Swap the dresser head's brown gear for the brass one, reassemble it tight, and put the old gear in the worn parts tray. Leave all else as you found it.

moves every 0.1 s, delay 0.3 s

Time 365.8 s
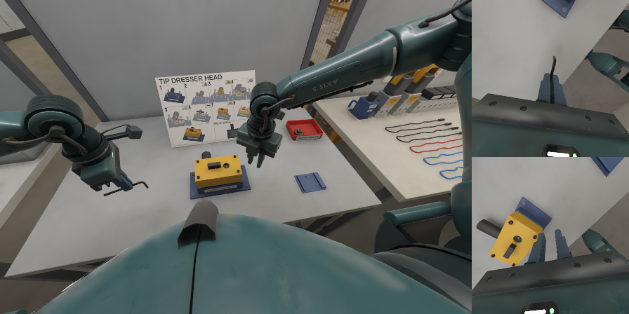C550 R518598324500600500591500459020e584509311 L432591301500600501555501417004e373535254 E490550

R529495497501445499500e528506484 L546503532501441500500e540503543
R528496498500445500500e528507482 L546504531501440501500e543503539
R528496498500445500500e527506480 L546503531502440501500
R528495497500445499500e529516480 L545503531502441501500
R528495498500445499500 L537506526501441501500
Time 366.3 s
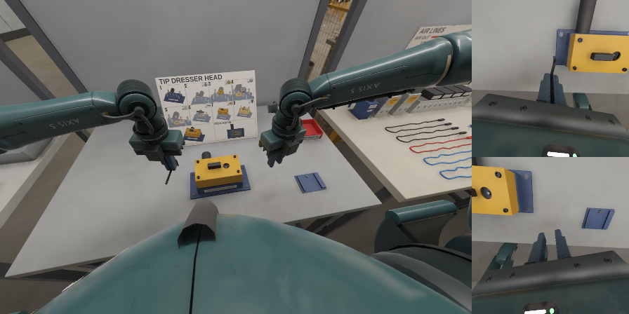C550 R533596322500600500584500554020e600512303 L456593318499600501600501508004e391537280 E490550

R529496498500445499500 L526511518501441500500
R528495498500445500500 L513510510501458500500
R527494497500445500500 L504505504501481500500
R528495497500445499500e520509475
R528495498501445499500e517508475
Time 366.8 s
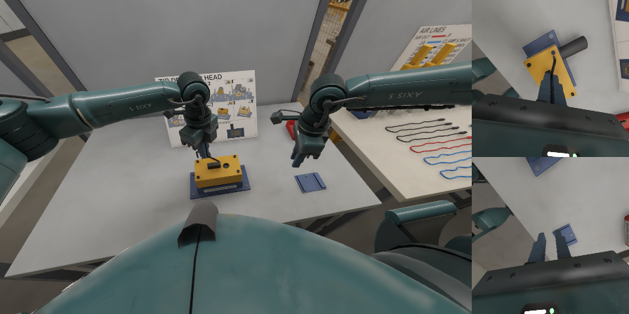C550 R548593321500600500501500600020e614519292 L477596332497600500540501592004e413539294 E490550

R528495498500445499500e516509475
R528495497500445499500e515513475
R528495498500445499500e514514475
R528496498500446499500e511512476
R520497499500461499500
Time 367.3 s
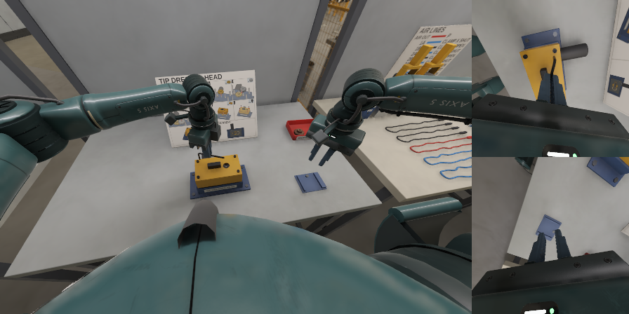C550 R561590320500600500422499563020e625524279 L478597333497600500524500597004e415540295 E490550

R509499499500482499500
L500500500
hold
hold
L497503500500501500500
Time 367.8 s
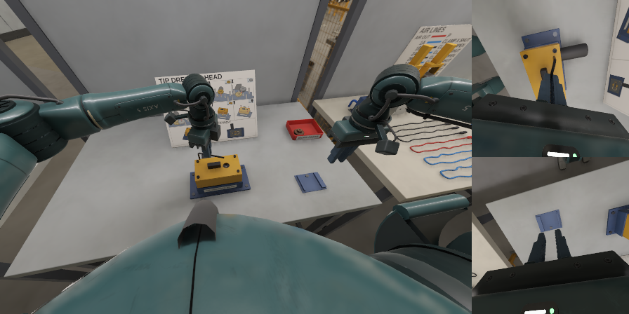C550 R574588319500600500401500483020e630530269 L478597333497600500524500597004e415540295 E490550

L492507501500502501500
L492507501501502501500
L496505500
L499504500
L500504500
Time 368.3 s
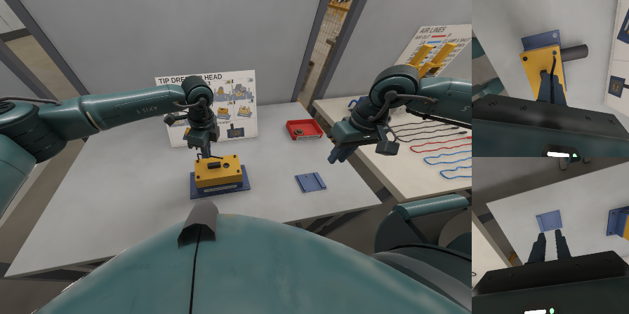C550 R574588319500600500401500483020e630530269 L477598333496600500526501597004e414541295 E490550

L500503500
hold
hold
L500501500
L500501499499504500500
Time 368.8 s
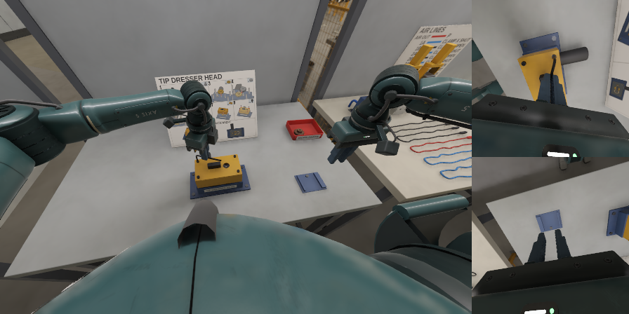C550 R574588319500600500401500483020e630530269 L476601333496600501527500596004e413541294 E490550

L497501494499524499500
L493501488500546499500
L489501487500558499500
L486501489499560500500
L484501492499559500500
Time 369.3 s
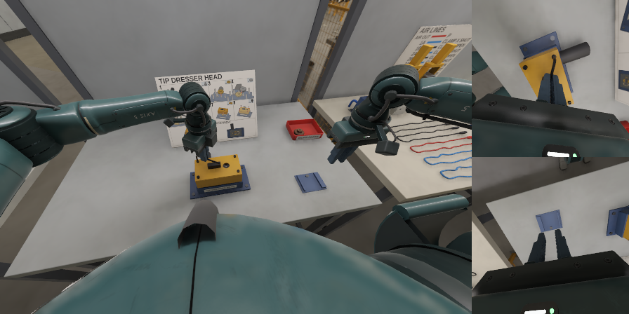C550 R574588319500600500401500483020e629530269 L475601331497600502548500588004e412542294 E490550

L483501496500560500500
L482501500500560500500e485493491
L483500504500560500500
L484500508500560500500
L486500511500560500500
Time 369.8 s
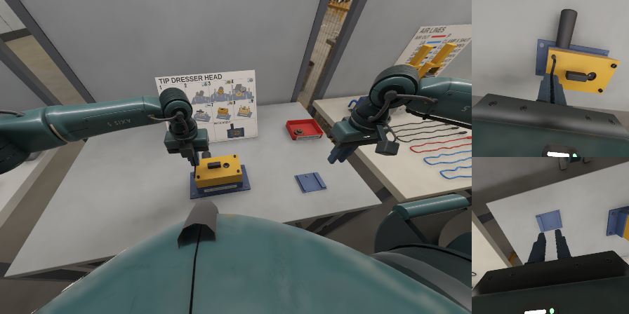C550 R574588319500600500401500483020e630530269 L467601327501600504600499498004e402541289 E490550

L489501514500560500500
L492501516500559499500
L496501518500560499500
L500500519501561499500
L504500518501561499500
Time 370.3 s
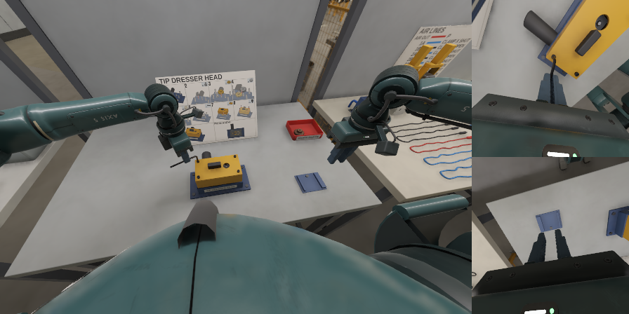C550 R574588319500600500401500483020e630530269 L459601332503600501545499411004e398539286 E490550

L508500518501561499500
L512500516501562499500
R500500500 L514500513501558499500
L511500508500539499500
L507500503500517499500
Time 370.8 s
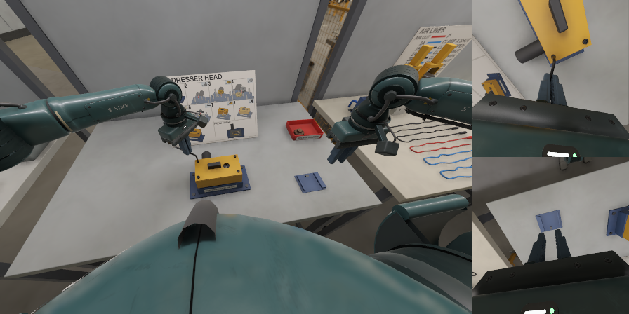C550 R574588319500600500401500483020e630530269 L460601340502600497444499417004e404539290 E490550

hold
hold
L501500499501489499500
L498499496501476499500
L498495496500481499500e492495496
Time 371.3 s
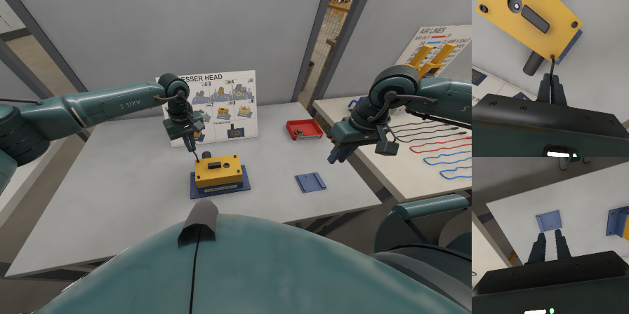C550 R574588319500600500401501483020e630530269 L462601343501600496415499448005e409540292 E490550

L500490498500488499500
L505483498500474500500
L509480497500453501500
L520487493500443500500
R500500500 L530496489500442500500
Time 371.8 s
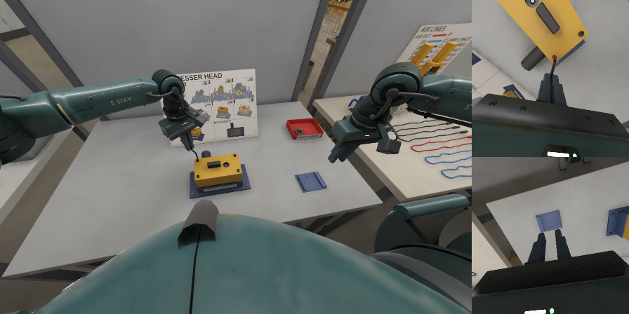C550 R573587319500600500401500483020e630529269 L461597342503600498433500426004e406537291 E490550

L536500486500442500500
L537500486500442500500
L536500486500442500500
L535500486500442500500
L536500485500442501500
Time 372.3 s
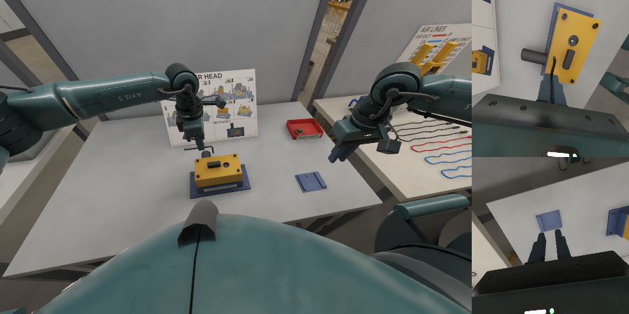C550 R573587319500600500401500483020e629529269 L475593336504600501528500404004e410534293 E490550

L536500485500442501500
L537500485500441500500
L537500486501440500500
L537500485501440500500
L537500484500439500500
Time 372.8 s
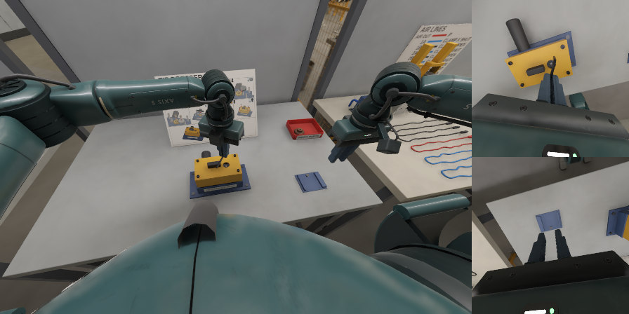C550 R573587319500600500401500483020e630529269 L492593329501600503594500466004e422534298 E490550

L532503487500439500500
L523509490500440500500
L512510494500454500500
L504505498500478500500
hold
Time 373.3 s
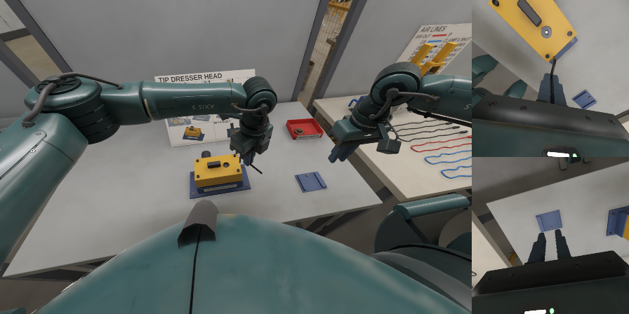C550 R573587319500600500401500483020e629529269 L512594321497600502566500575004e440534301 E490550

hold
L496504501
L492508503500501501500
L493508502
L497505501
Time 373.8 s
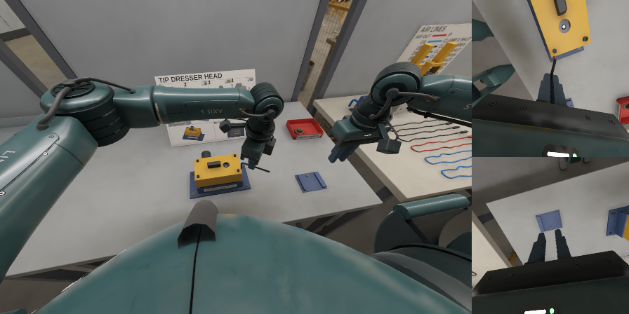C550 R573587319500600500401500483020e629529269 L514596320496600501540500591004e443535301 E490550

L500503500
L500503500
hold
L500501500
hold
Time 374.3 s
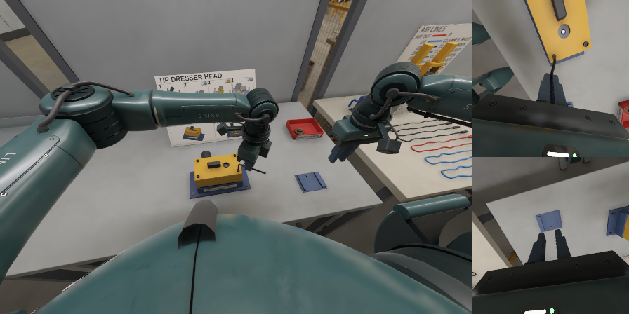C550 R573587319500600500401500483020e629529269 L512599321495600501541501591004e442537301 E490550

hold
L500501500
L499502499500504500500
L496501494500524500500
L491500489500545500500
L487500489500557500500
L485500492499559500500
